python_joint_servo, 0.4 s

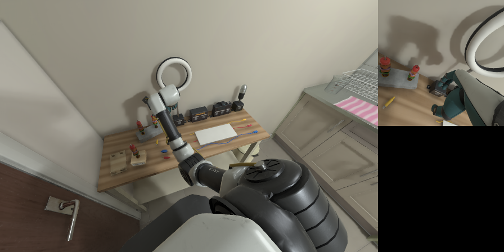R joints 32 0 96 -14 -93 20, 565 -274 206, 2 1 -100, 91 -42 1, 47, tips 15 16 124, 24 78 126, 6 77 125, -10 41 66, -21 40 59. Torso joints 455. Base. Head -36 47. Camera 56 -50 697, 55 -39 -74, -59 -81 0
arm.servo_j([0.567, 0.006, 1.677, -0.241, -1.627, 0.343])
arm.gripper.move(0.047)
arm.move_thumb(0.015, 0.016, 0.124)
arm.move_index(0.024, 0.078, 0.126)
arm.move_middle(0.006, 0.077, 0.125)
arm.move_ring(-0.010, 0.041, 0.066)
arm.move_little(-0.021, 0.040, 0.059)
torso.move(0.455)
base.move(0.000, 0.000, 0.000)
head.move(-0.626, 0.828)

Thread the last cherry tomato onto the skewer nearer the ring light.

arm.servo_j([0.514, 0.077, 1.830, -0.139, -1.721, 0.291])
arm.move_middle(0.006, 0.078, 0.125)
arm.move_ring(-0.010, 0.040, 0.066)
arm.move_little(-0.022, 0.039, 0.060)
